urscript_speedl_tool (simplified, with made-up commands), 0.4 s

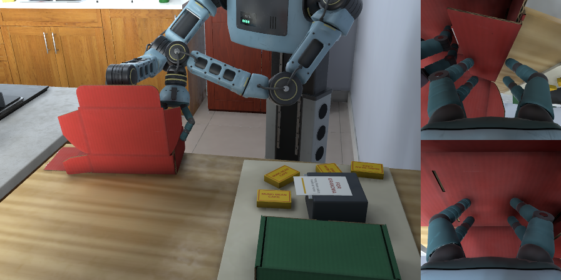R -255 594 1136, -2 98 -20, 100 0 -9, 64, tips 19 -41 131, 19 40 131, -19 40 131, -19 -40 131. L -123 530 1123, -10 86 -50, 99 11 -1, 51, tips 19 32 131, 19 -36 131, -19 -31 131, -19 31 131. Base. Camera 616, -2 44 90, 100 3 0

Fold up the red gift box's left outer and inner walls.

right: speedl(in_tool([0.000, 0.000, 0.000, 0.00, 0.00, 0.00]), a=5)
right: rq_move(110)
right: set_thumb([0.000, 0.000, 0.000])
right: set_index([0.000, 0.000, 0.000])
right: set_middle([0.000, 0.000, 0.000])
right: set_ring([0.000, 0.000, 0.000])
left: speedl(in_tool([-0.006, 0.007, -0.016, 0.04, 0.00, -0.34]), a=5)
left: rq_move(173)
left: set_thumb([0.000, 0.000, 0.000])
left: set_index([0.000, 0.009, 0.000])
left: set_middle([0.000, 0.000, 0.000])
left: set_ring([0.000, 0.000, 0.000])
set_base([0.000, 0.000, 0.000])
